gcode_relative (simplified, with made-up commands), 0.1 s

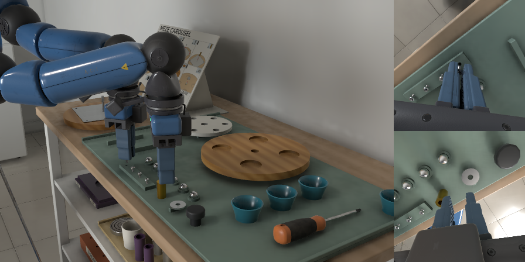R 440 -394 73, 0 0 -100, -19 -98 0, 20. L 403 -207 48, 0 0 -100, 59 81 0, 8. Base. Camera 235 -1126 429, 32 88 -34, 94 -34 0

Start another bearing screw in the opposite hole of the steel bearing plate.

T1 G91 G1 X-4.4 Y22.9 Z-1.2 A0.0 B0.0 C3.0 S20.5
T2 G91 G1 X2.8 Y16.1 Z8.5 A0.0 B0.0 C6.6 S0.0
